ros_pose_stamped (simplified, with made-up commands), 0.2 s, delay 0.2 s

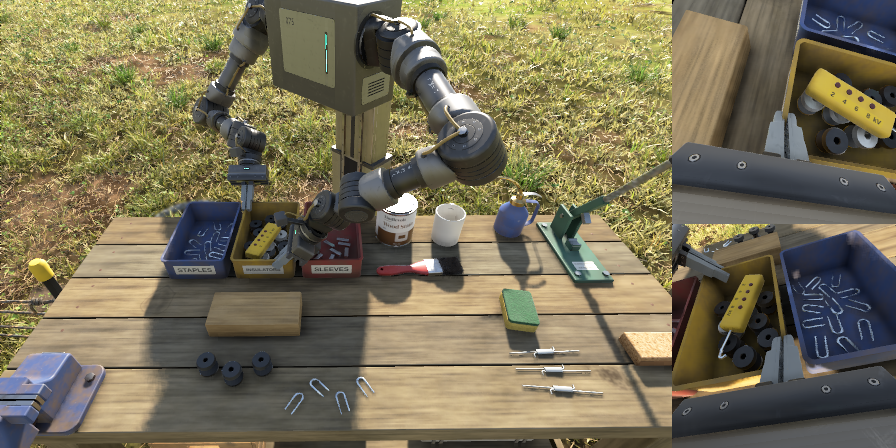R 423 37 72, 58 58 -57, 70 -71 0, 2. L 493 266 60, 45 -45 -77, -71 -71 0, 3. Camera 843 809 711, -55 -54 -64, -70 71 0
right_pose: {position: {x: 0.4231, y: 0.0368, z: 0.0721}, orientation: {x: -0.820, y: -0.337, z: -0.427, w: 0.177}}
right_gripper: {position: 0.0023}
left_pose: {position: {x: 0.4925, y: 0.2657, z: 0.0600}, orientation: {x: 0.868, y: -0.360, z: 0.315, w: 0.131}}
left_gripper: {position: 0.0027}

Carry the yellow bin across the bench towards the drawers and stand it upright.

right_pose: {position: {x: 0.4233, y: 0.0368, z: 0.0779}, orientation: {x: -0.820, y: -0.338, z: -0.427, w: 0.177}}
right_gripper: {position: 0.0001}
left_pose: {position: {x: 0.4920, y: 0.2650, z: 0.0663}, orientation: {x: 0.868, y: -0.361, z: 0.315, w: 0.131}}
left_gripper: {position: 0.0004}
